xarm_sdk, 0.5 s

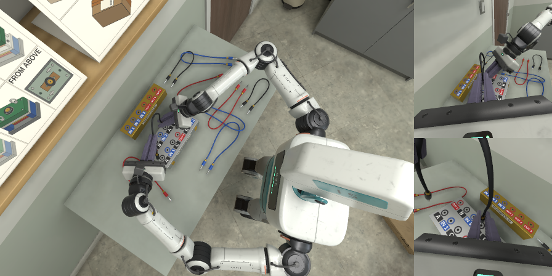R 637 -142 147, 67 27 -69, 38 -93 0, 12. L 612 -43 285, 18 -85 -49, -98 -20 0, 5. Base. Camera 372 87 1085, 6 -22 -97, -97 -23 0
right.set_servo_cartesian([637.4, -142.0, 147.1, 179.9, -46.1, 22.1])
right.set_gripper_position(78)
left.set_servo_cartesian([611.5, -42.5, 285.5, 179.8, -60.3, -78.0])
left.set_gripper_position(34)
base.move(0.0, 0.0, 0.0)

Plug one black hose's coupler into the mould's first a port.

right.set_servo_cartesian([636.1, -143.3, 140.1, 179.9, -46.0, 22.2])
right.set_gripper_position(0)
left.set_servo_cartesian([611.9, -42.8, 285.9, 179.9, -59.8, -78.2])
left.set_gripper_position(0)
